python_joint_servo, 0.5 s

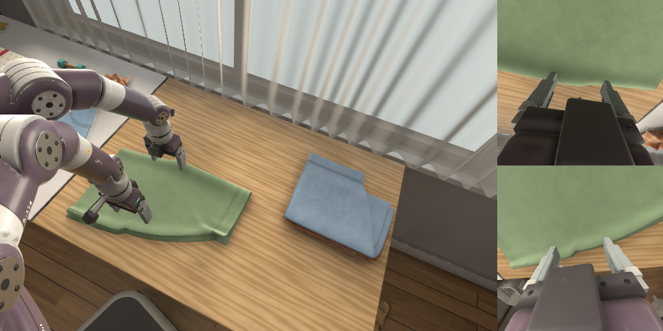R joints -43 71 4 85 0 21 23, 382 108 65, -1 -1 -100, 35 -94 1, 86. L joints -2 74 15 52 0 39 -157, 569 171 64, 0 0 -100, -35 94 0, 86. Torso joints 826. Base. Camera 311 -338 847, 44 33 -83, 65 -76 5
right.servo_j([-0.748, 1.233, 0.066, 1.490, -0.007, 0.361, 0.400])
right.gripper.move(0.086)
left.servo_j([-0.038, 1.295, 0.268, 0.905, -0.004, 0.676, -2.738])
left.gripper.move(0.086)
torso.move(0.826)
base.move(0.000, 0.000, 0.000)

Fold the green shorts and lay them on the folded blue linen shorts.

right.servo_j([-0.751, 1.260, 0.071, 1.468, 0.008, 0.342, 0.473])
right.gripper.move(0.090)
left.servo_j([-0.043, 1.336, 0.259, 0.872, -0.005, 0.671, -2.815])
left.gripper.move(0.090)
